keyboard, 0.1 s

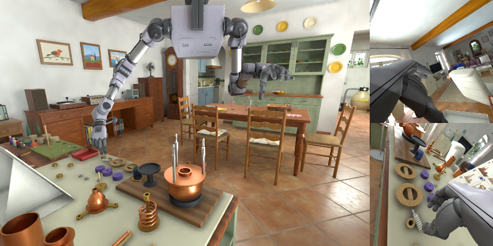R -451 386 927, 0 100 0, 29 0 -96, 35, tips 15 23 124, 23 73 125, 5 73 125, -11 40 66, -27 37 59. L 311 41 679, -28 71 -65, -11 65 75, 96, tips 15 12 123, 26 -105 124, 5 -106 125, -16 -106 122, -40 -102 103. Base. Camera 467, 0 25 97, 100 1 0

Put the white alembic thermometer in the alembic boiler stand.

R> f4 x4 thumb -1 -12 3 index 0 5 2 middle 0 4 2 ring 0 0 2
